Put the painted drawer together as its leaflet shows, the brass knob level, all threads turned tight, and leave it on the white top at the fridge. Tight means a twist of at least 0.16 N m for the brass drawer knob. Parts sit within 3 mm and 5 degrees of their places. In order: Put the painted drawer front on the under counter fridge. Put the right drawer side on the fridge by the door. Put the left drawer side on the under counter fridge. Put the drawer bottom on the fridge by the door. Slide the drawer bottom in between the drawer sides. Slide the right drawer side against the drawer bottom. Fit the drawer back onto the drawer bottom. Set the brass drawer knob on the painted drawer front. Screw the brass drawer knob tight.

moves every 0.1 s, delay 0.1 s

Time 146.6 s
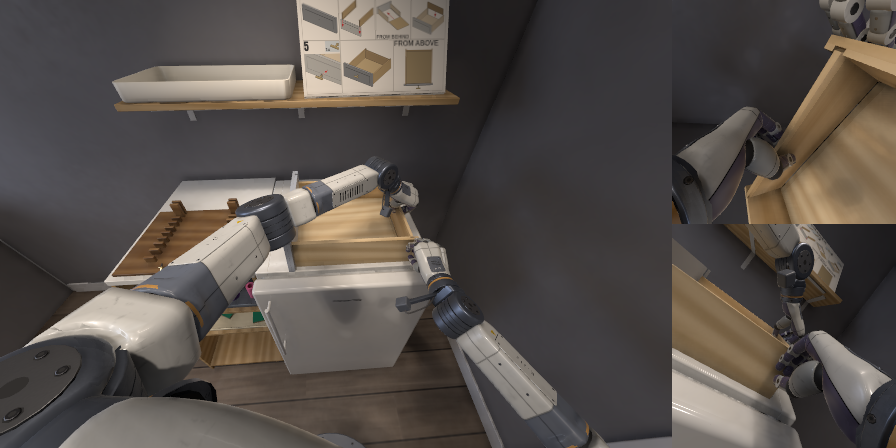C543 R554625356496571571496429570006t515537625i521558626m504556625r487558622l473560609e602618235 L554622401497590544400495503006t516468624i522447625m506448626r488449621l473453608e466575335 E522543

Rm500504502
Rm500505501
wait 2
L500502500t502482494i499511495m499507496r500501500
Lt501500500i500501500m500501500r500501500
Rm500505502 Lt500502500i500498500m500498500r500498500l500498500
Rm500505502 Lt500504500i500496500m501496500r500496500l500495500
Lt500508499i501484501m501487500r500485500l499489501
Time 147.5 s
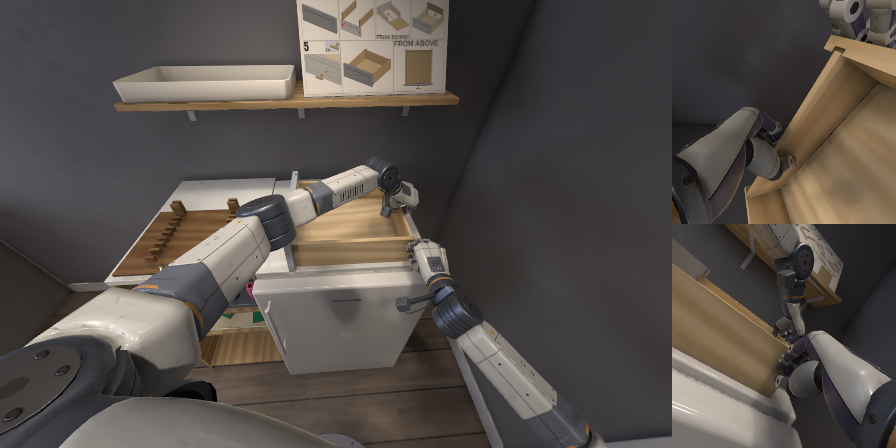C543 R554625356496571571496429570006t515537625i521558626m504557625r487558622l473560609e602618236 L554622401497590544400495503011t516472624i522445625m507446626r488447621l473451608e466575335 E522543

Lt500514499i499481499m500484499r500481501l498477501
Lt499507500i499486499m498487499l499482501
Lt499501501m497491500r500492500l499486500
Rm499504502 Li500499500r500497500l501493500
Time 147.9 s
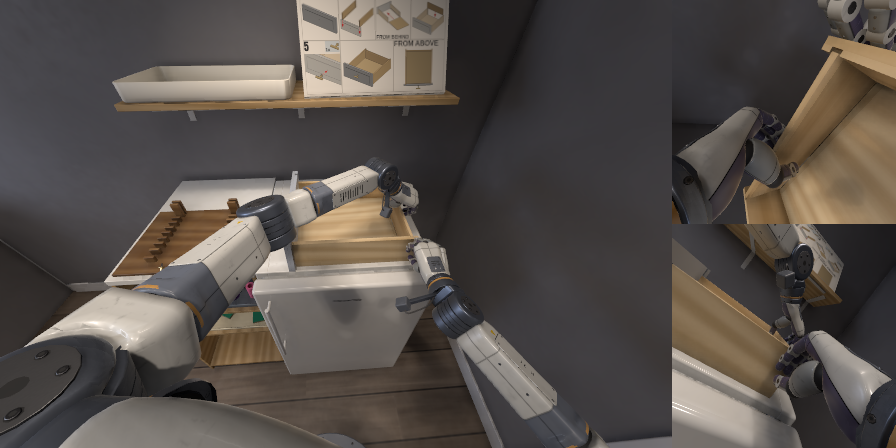C543 R554625356496571571496429570006t515537625i521558626m504558625r487558622l473560609e602618236 L554622401497590544400495503038t515481624i521427625m505430625r487429622l472430610e466575335 E522543

hold
L500494500
R500500500m500502501 L500483500e497488504
R500500498 L500475500
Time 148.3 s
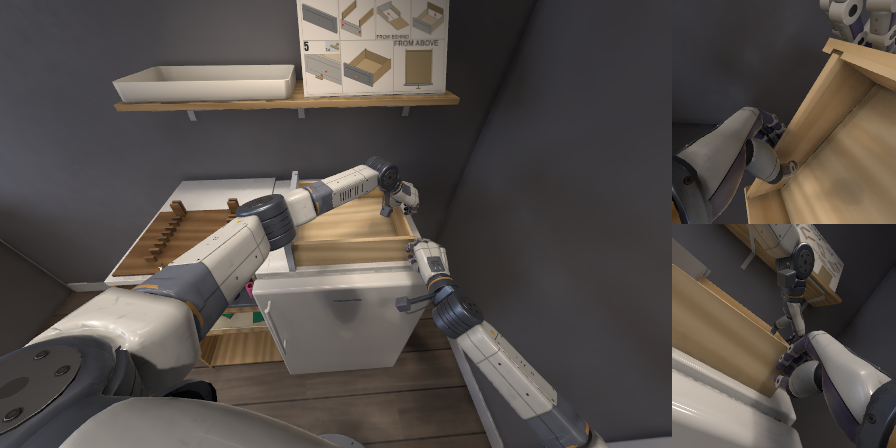C543 R554625356496571571496429570007t515537625i521558626m504559626r487558622l473560609e602618235 L554619401497590544400495503037t515479625i522427625m504427626r487428622l472426610e465574336 E522543

R500500495m500502500 L499474500
R500500494m500500499 L500480500
R500500495m500497499 L501485500
Rm500497499 L501491500
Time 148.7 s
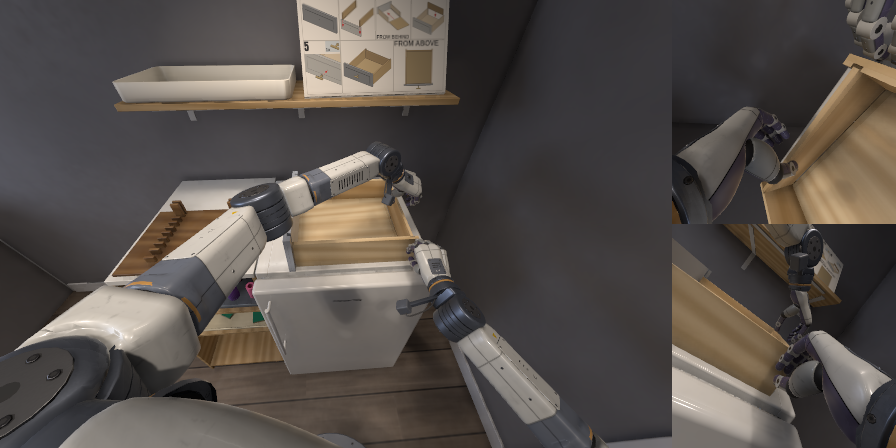C543 R554625354496571571496429570007t515537625i521558626m504560626r487558622l473560609e603618234 L554611401497590544400495503037t515479625i522427625m504427626r487428622l472426610e465569337 E522543

hold
R500500500
hold
hold
R501489494t500495500i500505500m500505500r500505500l500505500e509493500 L494490497499499498500
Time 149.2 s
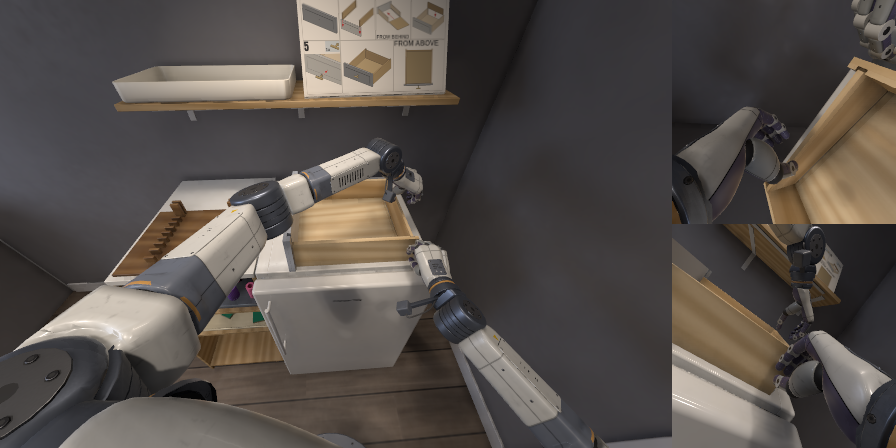C543 R554625354496571571496429570006t515537625i521558626m504558625r487558622l473560609e603618234 L554610401497590544400495503037t515479625i522427625m504427626r487428622l472426610e465569337 E522543

R501477489t500488500i500511500m500511500r501509500l499511500 L487481494497497496500
R501468489499500500500r501510500l500509500 L477479491495494493500
R500467492498500499500r500507500l500506500 L470485488494492490500
R502469498495502497500 L462492486492491488500
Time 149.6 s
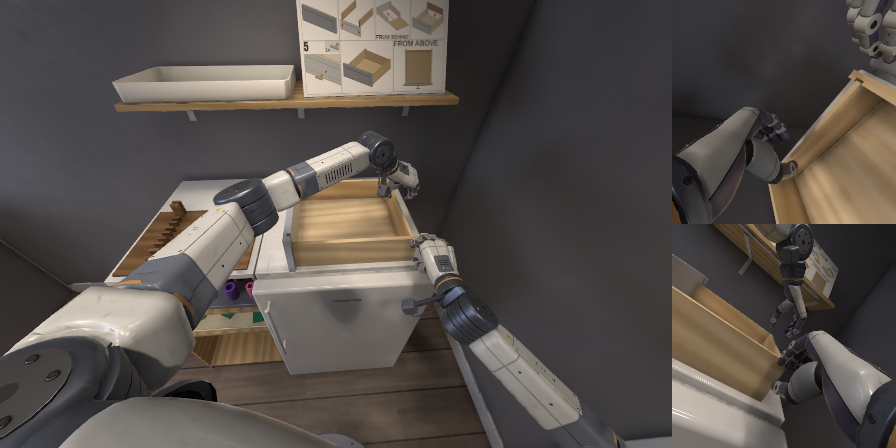C543 R555614350496571570495430571028t515525625i521568626m504568625r488568622l473570609e608613235 L546603398502592539400504496037t515479625i522427625m504427626r487428622l472426610e452569339 E522543

R503474502492503496500 L458495484491490487500
R505483505488504494500 L459497483490489486500
R507491505486505492500 L463497484491488486500
R508497506484506491500e502478532 L467498486491487486500
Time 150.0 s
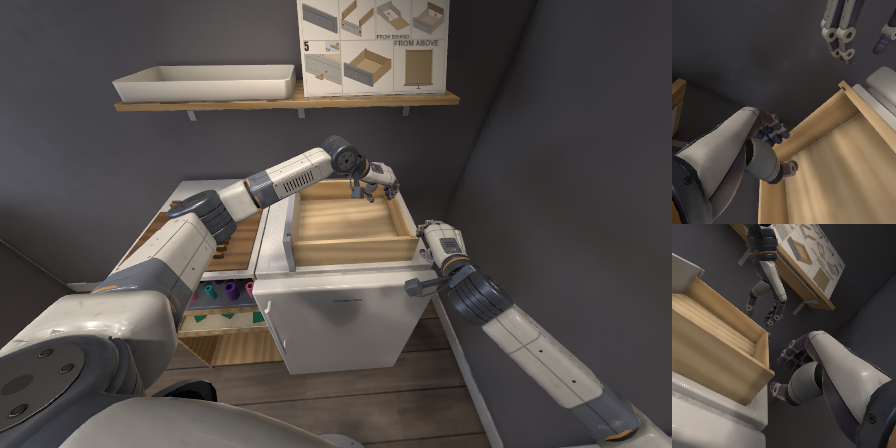C543 R557607351506581559494442581029t515525625i521569626m504569625r487569622l473571609e612605245 L530601390515595529405522479037t515479625i522427625m504427626r487428622l472426610e429575334 E522543

R508499507483506491500 L471498488492487487500
R507500507483506491500 L474499490492487487500
R507500507483506491500 L475499490493487487500
R507500507484506491500 L476499490493487487500e467503482
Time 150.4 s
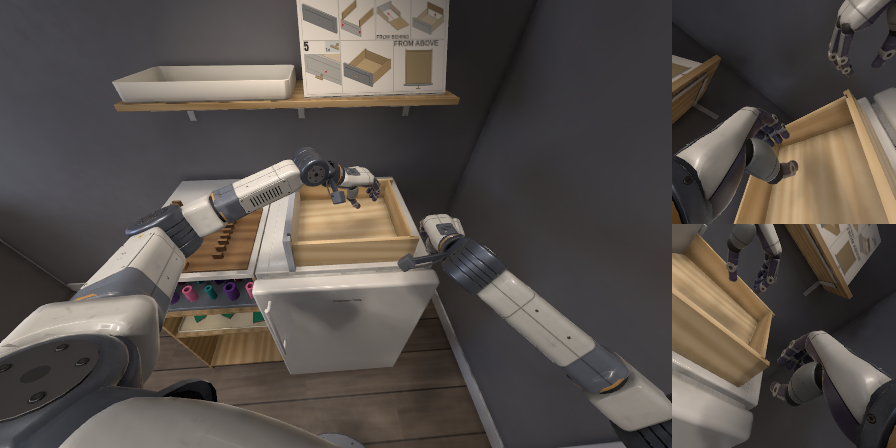C543 R561607353521591537496463593029t515525625i521569626m504569625r487569622l473571609e610598258 L519600386529593523416536459037t515479625i522427625m504427626r487428622l472426610e414579327 E522543

R508500507484506491500 L476498489493487487500
R508501507484506491500 L476499490493487487500
R508501507483506491500 L476499490493486487500
R506501507485505492500 L477499490493486487500
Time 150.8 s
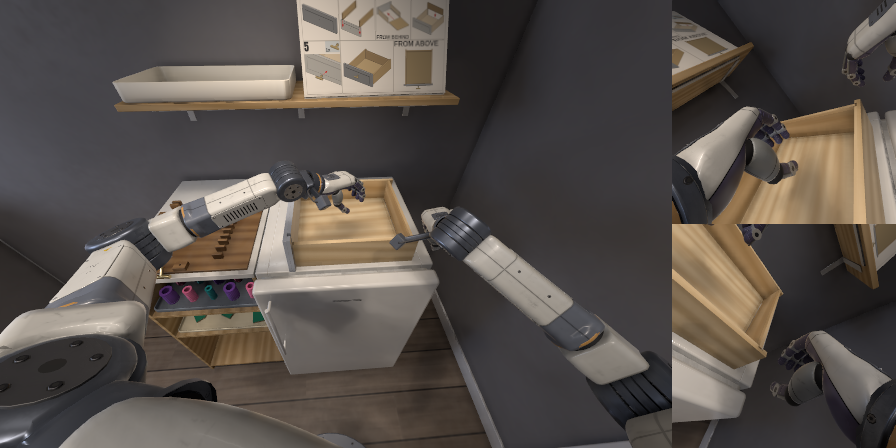C543 R565608355535593513501486599029t515525625i521569626m504569625r487569622l473571609e605591269 L510599381541589521433545441037t515479625i522427625m504427626r487428622l472426610e401580319 E522543

R505500506488504493500 L478499490493486487500
R504500504491503495500 L479500490493486487500
R504500502494502497500 L480499490493485488500
L481499491494485488500
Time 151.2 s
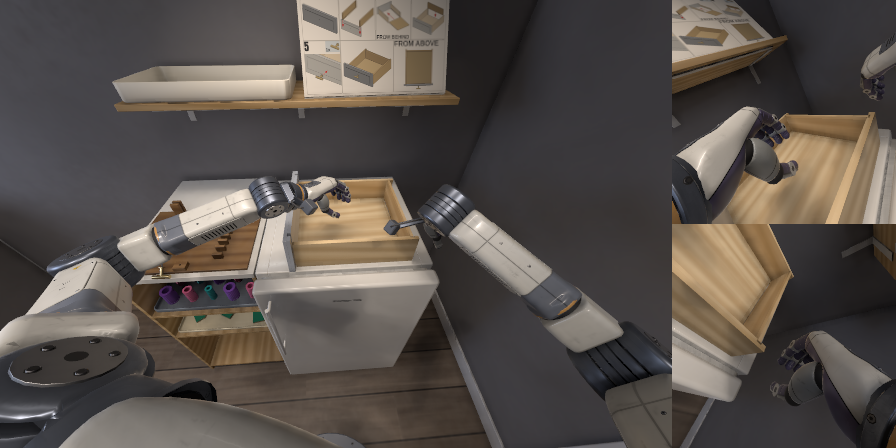C543 R567608356542591499505499600029t515525625i521569626m504569625r487569622l473571609e601587275 L502599377553582522456549425037t515479625i522427625m504427626r487428622l472426610e393583310 E522543

R501501500499501499500 L482500492494485488500
R500500500 L482500492494485488500
L483500492495485489500
L489500495497490493500
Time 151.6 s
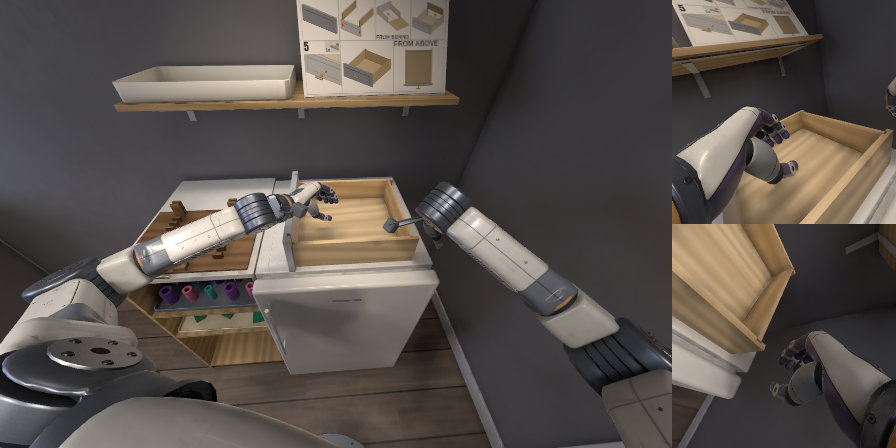C543 R567608356542591498505500600029t515525625i521569626m504569625r487569622l473571609e601587275 L495598374560575528481548414037t515479625i522427625m504427626r487428622l472426610e388589301 E522543

hold
hold
hold
hold
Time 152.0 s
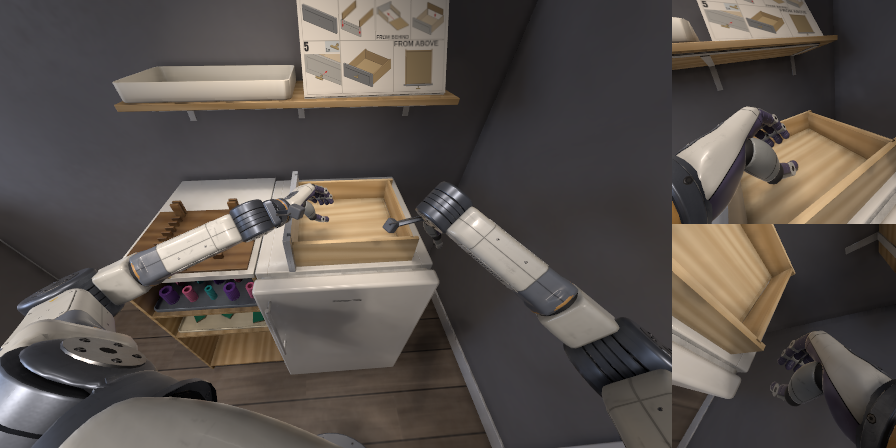C543 R567608356542591498505500600029t515525625i521569626m504569625r487569622l473571609e601587275 L494598374561573530485547413037t515479625i522427625m504427626r487428622l472426610e388590299 E522543

hold
L493500496498494495500
L487500493495488491500
L483500490494485488500
L482499491495484488500
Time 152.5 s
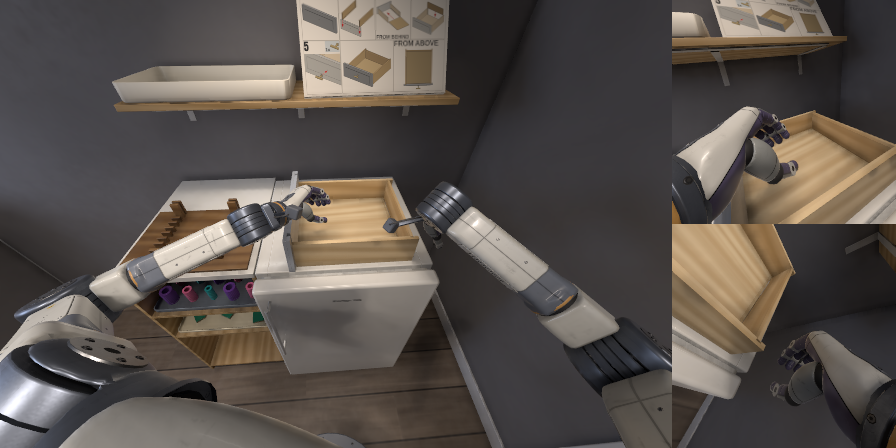C543 R567608356542591498505500600029t515525625i521569626m504569625r487569622l473571609e601587275 L490598372564570533498544410037t515479625i522427625m504427626r487428622l472426610e387595294 E522543

L483500491495484488500
L483499491494485488500
L484499491495485488500e506520480
L484500491496484489500
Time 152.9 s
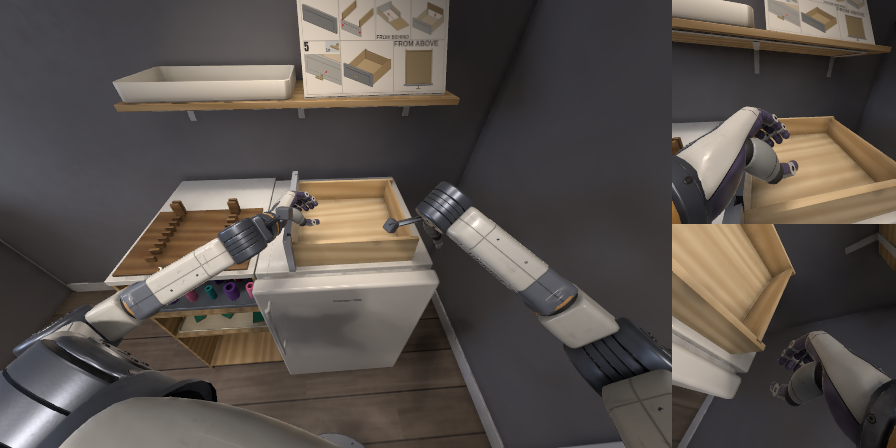C543 R567608356542591498505500600029t515525625i521569626m504569625r487569622l473571609e601587275 L483597369567561542525535410037t515479625i522427625m504427626r487428622l472426610e389604284 E522543

L484500491496483490500
L484500491497483490500
L486500491498483491500
L486499491499482491500
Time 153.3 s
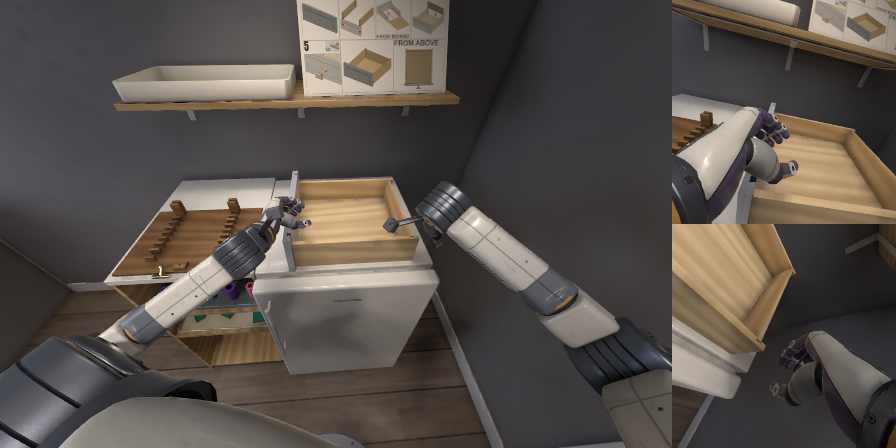C543 R567608356542591498505500600029t515525625i521569626m504569625r487569622l473571609e601586275 L476596365564554555550526417037t515479625i522427625m504427626r487428622l472426610e396614276 E522543

L486499491499482492500e525523485
L487500492499482492500e526521487
L487500492500482492500e528520488
L487500492500482492500e530520489
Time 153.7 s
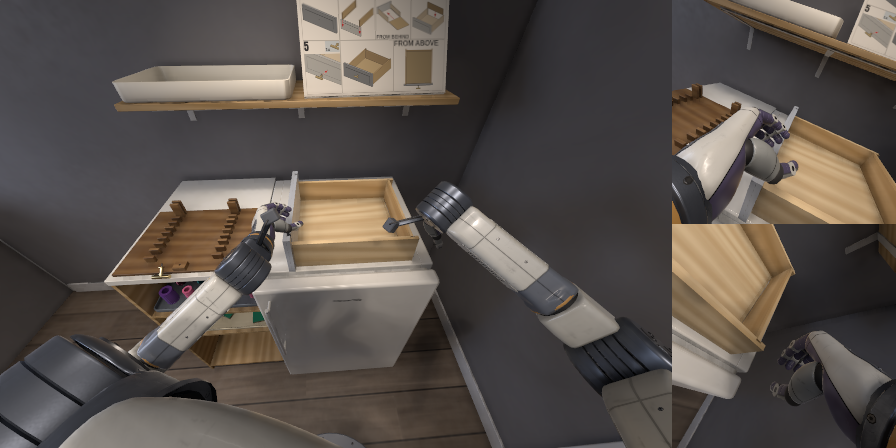C543 R567608356542591498505500600029t515525625i521569626m504569625r487569622l473571609e601587275 L470596362554547570572517433037t515479625i522427625m504427626r487428622l472426610e406623270 E522543

L487499491499482492500e530518492
L487499492499481491500e531516494
L487499492500481491500e531514495
L487500492500481492500e531512497
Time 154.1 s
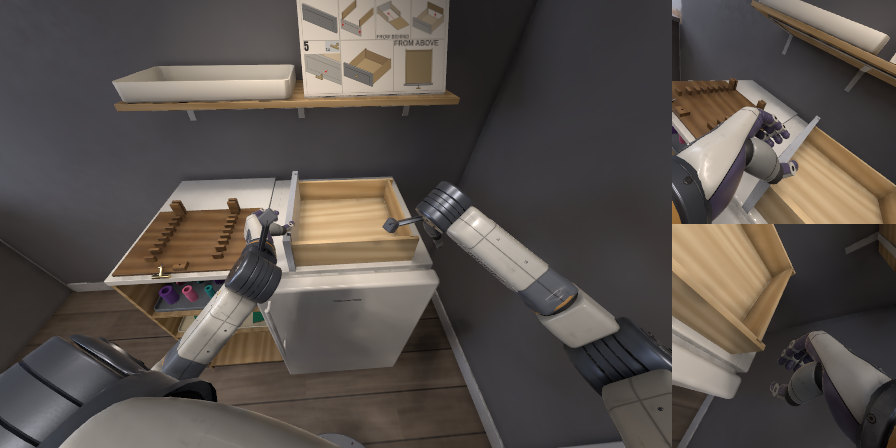C543 R567608356542591498505500600029t515525625i521569626m504569625r487569622l473571609e601586275 L464595359539542582589507454037t515479625i522427625m504427626r487428622l472426610e419630266 E522543

L487499492499482492500
L487499493499482492500
L488499494499484492500
L490500495500486494500
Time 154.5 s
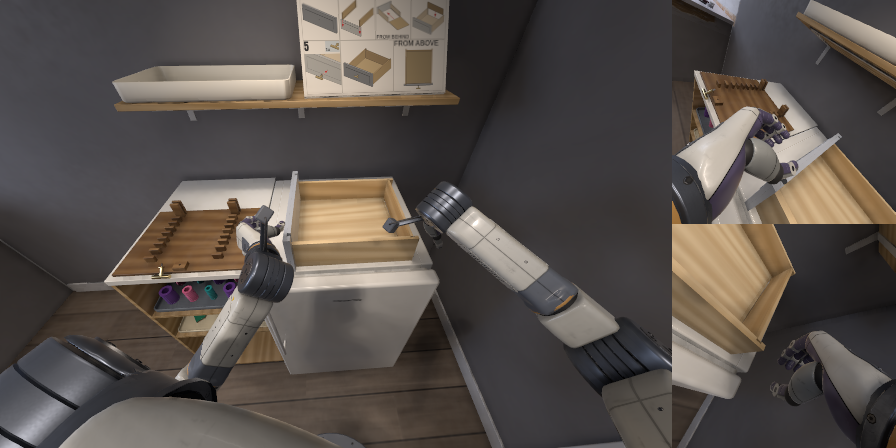C543 R567608356542591498505500600029t515525625i521569626m504569625r487569622l473571609e601586275 L458595356522539589597496478037t515479625i522427625m504427626r487428622l472426610e431634266 E522543

L493500496500490496500
L496500497500493497500
L498499499
hold
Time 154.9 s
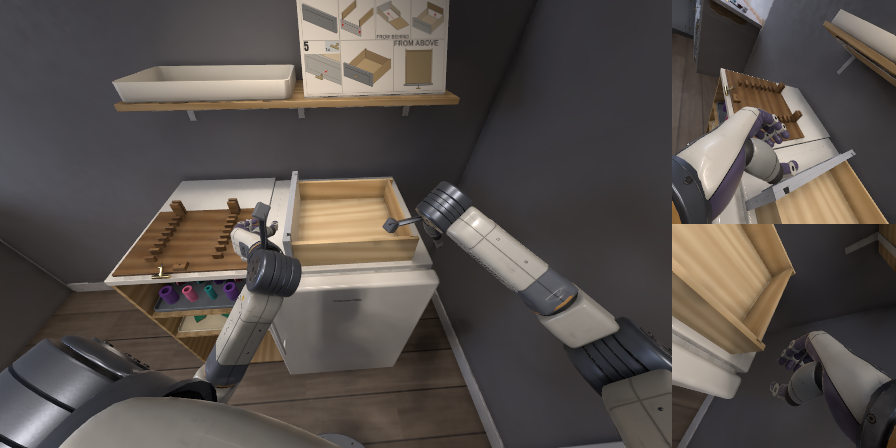C543 R567608356542591498505500600029t515525625i521569626m504569625r487569622l473571609e601586275 L455595355512538592599490491037t515479625i522427625m504427626r487428622l472426610e436635267 E522543

hold
hold
B499501500
B497506502
B493516504
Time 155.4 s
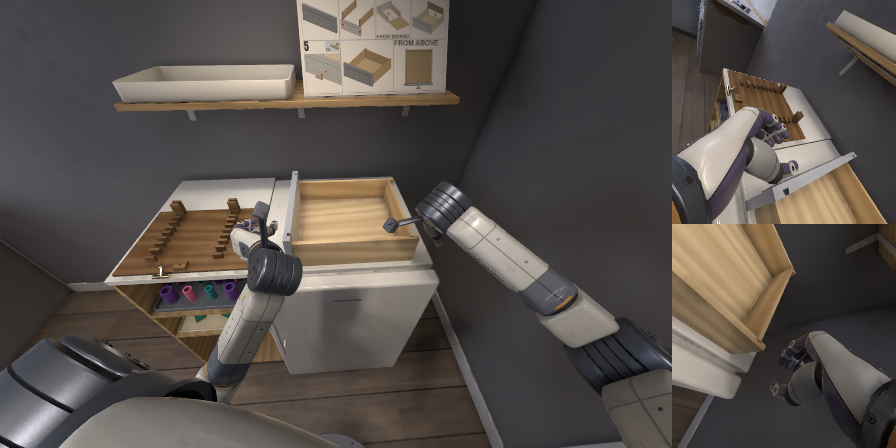C543 R567608356542591498505500600029t515525625i521569626m504569625r487569622l473571609e600586276 L454594355512538592599490491037t515479625i522427625m504427626r487428622l472426610e435634267 E522543

B487528508
B481539511
B477548513
B475555515
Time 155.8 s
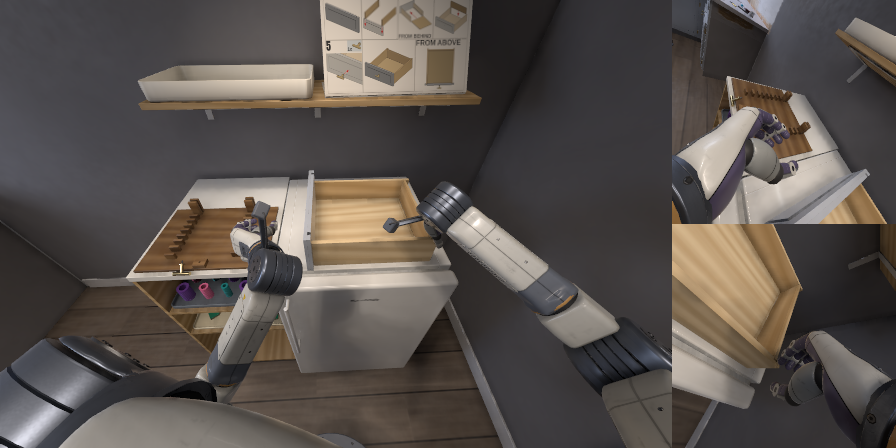C543 R567608356542591498505500600029t515525625i521569626m504569625r487569622l473571609e600586275 L455595355512538592599490491037t515479625i522427625m504427626r487428622l472426610e435634267 E522543

B474559516
B473561517
B474561517
B478557516
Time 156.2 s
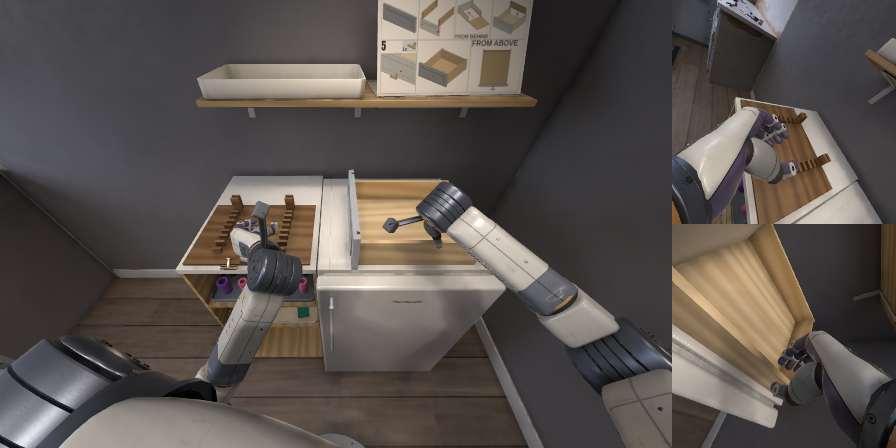C543 R567608356542590498505500600029t515525625i521569626m504569625r487569622l473571609e601586275 L455595355513538592599490491037t515479625i522427625m504427626r487428622l472426610e436634267 E522543

B480552514
B483543511
B488533509
B493522506
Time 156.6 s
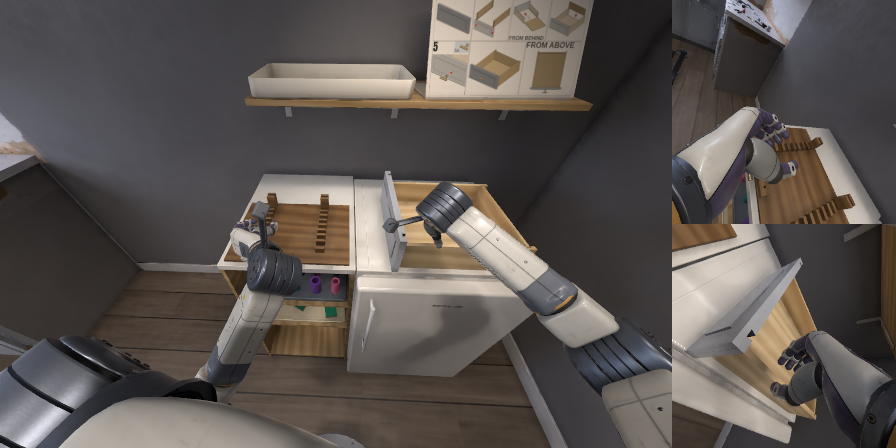C543 R567607356543590498505500600029t515525625i521569626m504569625r487569622l473571609e602586276 L455595355513538592599490491037t515479625i522427625m504427626r487428622l472426610e437635267 E522543

B497510503
hold
hold
hold
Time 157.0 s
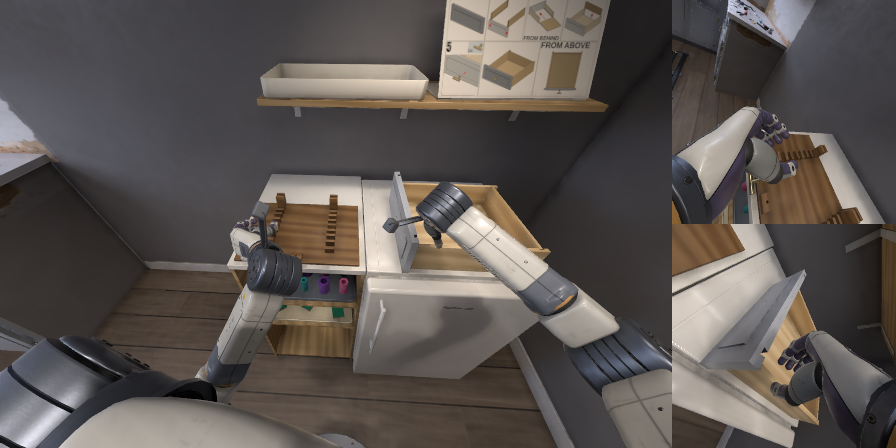C543 R567608356542591498505500600029t515525625i521569626m504569625r487569622l473571609e600586275 L455595355513538592599490491037t515479625i522427625m504427626r487428622l472426610e435634267 E522543

hold
hold
hold
hold
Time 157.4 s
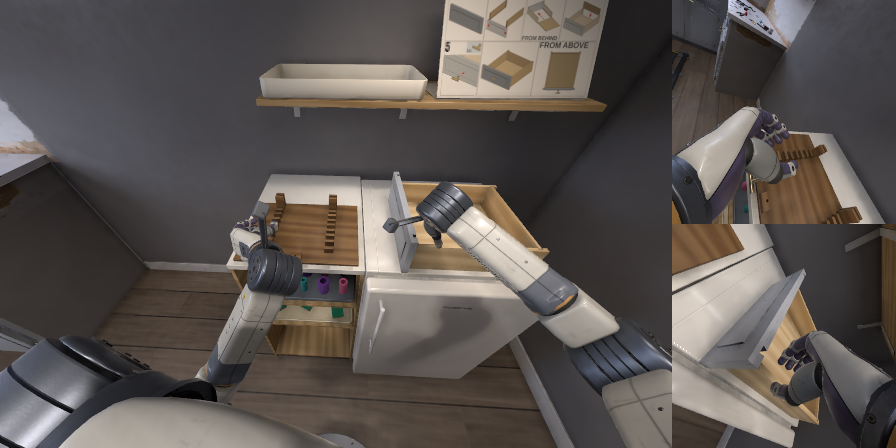C543 R567608356542591498505500600029t515525625i521569626m504569625r487569622l473571609e601586275 L455595355512538592599490491037t515479625i522427625m504427626r487428622l472426610e436634267 E522543

hold
hold
hold
Li499499501m500501500
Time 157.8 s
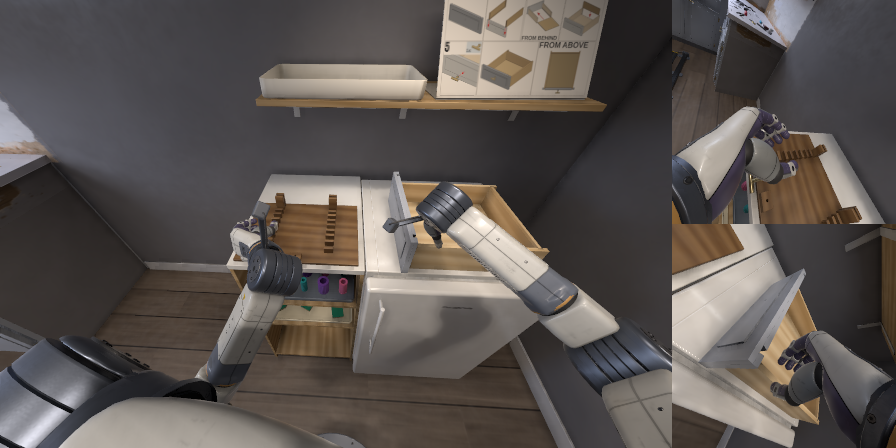C543 R567608356542591498505500600029t515525625i521569626m504569625r487569622l473571609e601586275 L455595355512538592599490491037t515479625i522427625m504427626r487428622l472426610e436634267 E522543

Lt500507501i498492502m500507497r500504498
Lt500518501i497480502m501522480r501520487l502512496
Lt500528499i495473498m502528460r502532466l505528483
Lt501526497i496477496m501520459r502527456l507535462
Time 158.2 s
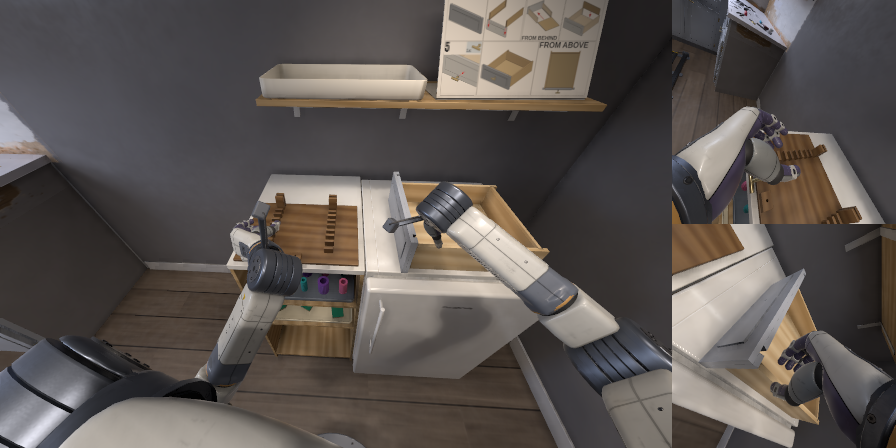C543 R567608356542591498505500600029t515525625i521569626m504569625r487569622l473571609e601586275 L455595355512538592599490491051t515496626i518408627m505450605r489449607l475440604e436634267 E522543

Lm501506471r501510463l504521456
Lr501501478l502507471
Lm500500495l500499487
Lt500501500m500500498r500500496
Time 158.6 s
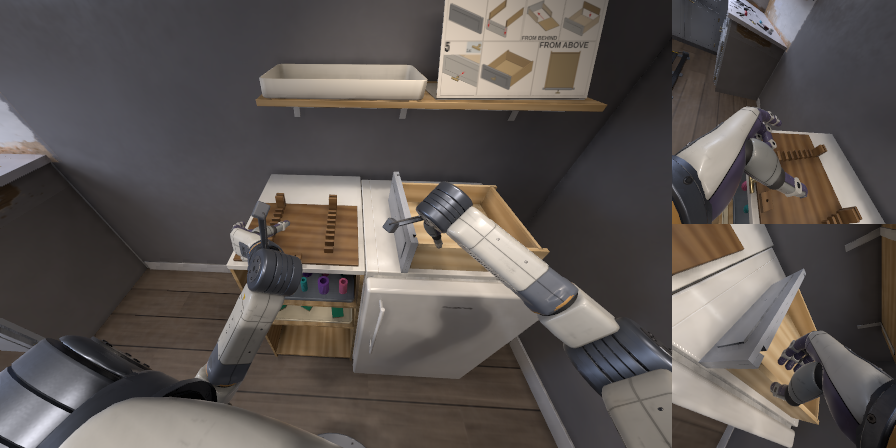C543 R567608356542591498505500600029t515525625i521569626m504569625r487569622l473571609e601586275 L455595355512538592599490491071t516512623i516395623m506456576r490460568l479462562e436634267 E522543

Ll500499498
hold
hold
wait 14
L501517499t499490501i499509502
